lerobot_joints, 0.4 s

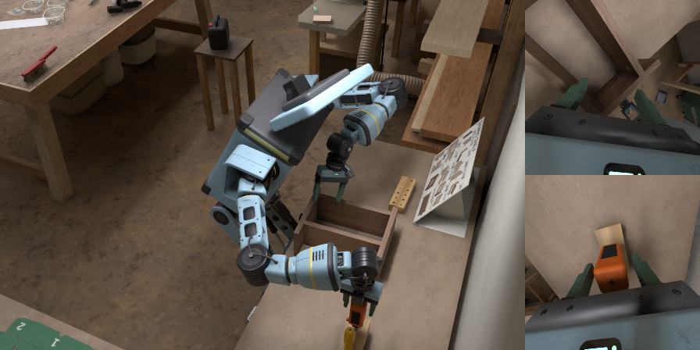R joints 106 67 -66 88 85 -103 110, 514 -474 971, 0 0 -100, 100 -1 0, 66. L joints 133 11 -96 128 93 -57 -111, 271 -81 969, -6 -39 -92, -75 -59 30, 84. Torso joints 398. Base. Camera 682 -1346 2312, -34 65 -68, 90 42 -5
{"right_j1.pos": 106.1, "right_j2.pos": 66.7, "right_j3.pos": -66.0, "right_j4.pos": 87.9, "right_j5.pos": 85.0, "right_j6.pos": -103.3, "right_j7.pos": 110.3, "right_grip.pos": 60, "left_j1.pos": 132.9, "left_j2.pos": 10.7, "left_j3.pos": -95.6, "left_j4.pos": 128.0, "left_j5.pos": 92.7, "left_j6.pos": -56.8, "left_j7.pos": -110.6, "left_grip.pos": 76, "t1.pos": 398.3, "forward.pos": 0.0, "left.pos": 0.0, "turn_left.pos": 0.0}

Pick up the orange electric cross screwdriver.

{"right_j1.pos": 103.6, "right_j2.pos": 67.1, "right_j3.pos": -66.3, "right_j4.pos": 88.3, "right_j5.pos": 84.3, "right_j6.pos": -100.5, "right_j7.pos": 110.2, "right_grip.pos": 60, "left_j1.pos": 132.9, "left_j2.pos": 10.7, "left_j3.pos": -95.6, "left_j4.pos": 128.0, "left_j5.pos": 92.7, "left_j6.pos": -56.8, "left_j7.pos": -110.6, "left_grip.pos": 76, "t1.pos": 398.4, "forward.pos": -0.3, "left.pos": 0.2, "turn_left.pos": 0.0}
